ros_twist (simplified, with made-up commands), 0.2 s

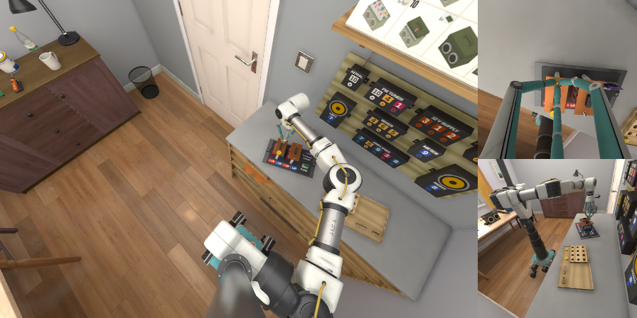R 630 183 104, 1 0 -100, -9 -100 0, 8, tips 0 -10 199, 9 6 200, -9 5 199. Base. Camera 49 35 1045, 31 26 -92, 63 -77 0

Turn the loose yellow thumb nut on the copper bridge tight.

twist: {linear: {x: 0.003, y: -0.004, z: 0.030}, angular: {x: -0.02, y: 0.03, z: 0.16}}
gripper: {position: 0.010}
thumb: {thumb_x: 0.000, thumb_y: 0.000, thumb_z: 0.000}
index: {index_x: 0.000, index_y: 0.000, index_z: 0.000}
middle: {middle_x: 0.000, middle_y: 0.000, middle_z: 0.000}
cmd_vel: {linear: {x: 0.000, y: 0.000}, angular: {z: 0.00}}
